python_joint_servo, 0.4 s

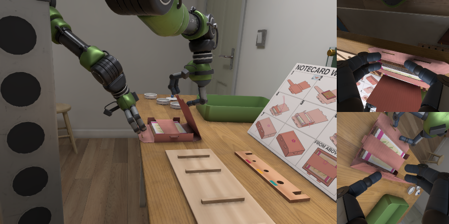R joints -26 -10 98 -9 -88 -80, 355 -30 128, -11 51 -85, -26 81 52, 44, tips 0 -31 130, 12 31 130, -12 30 130. L joints -59 -26 85 -43 -53 -28, 253 38 13, 27 -51 -82, 59 76 -28, 44, tips 0 31 129, 12 -30 130, -12 -30 131. Torso joints 816. Base. Camera -198 -629 307, 62 74 -26, 78 -63 5
right.servo_j([-0.446, -0.174, 1.716, -0.155, -1.528, -1.400])
right.gripper.move(0.044)
right.move_thumb(0.000, -0.031, 0.130)
right.move_index(0.012, 0.031, 0.130)
right.move_middle(-0.012, 0.030, 0.130)
left.servo_j([-1.037, -0.456, 1.483, -0.759, -0.927, -0.482])
left.gripper.move(0.044)
left.move_thumb(0.000, 0.031, 0.129)
left.move_index(0.012, -0.030, 0.130)
left.move_middle(-0.012, -0.030, 0.131)
torso.move(0.816)
base.move(0.000, 0.000, 0.000)

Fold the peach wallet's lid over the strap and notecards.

right.servo_j([-0.394, -0.041, 1.390, -0.019, -1.354, -1.479])
right.gripper.move(0.045)
right.move_index(0.012, 0.030, 0.130)
right.move_middle(-0.012, 0.031, 0.131)
left.servo_j([-1.006, -0.450, 1.455, -0.750, -0.887, -0.496])
left.gripper.move(0.060)
left.move_thumb(0.000, 0.048, 0.134)
left.move_index(0.012, -0.031, 0.130)
torso.move(0.815)
